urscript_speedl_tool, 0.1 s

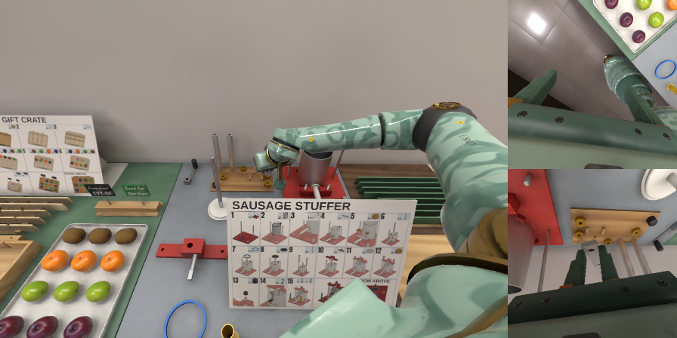R 44 475 498, -16 86 48, -95 0 -31, 22. L -511 283 -79, 0 100 1, 87 0 49, 110. Base. Camera 625, 0 69 72, 100 0 0

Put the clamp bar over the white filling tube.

speedl(in_tool([0.009, -0.094, -0.208, 0.78, 0.15, 1.34]), a=5) # right
rq_move(255) # right
speedl(in_tool([0.000, 0.000, 0.000, 0.00, 0.00, 0.00]), a=5) # left
rq_move(0) # left
set_base([0.000, 0.000, 0.00])
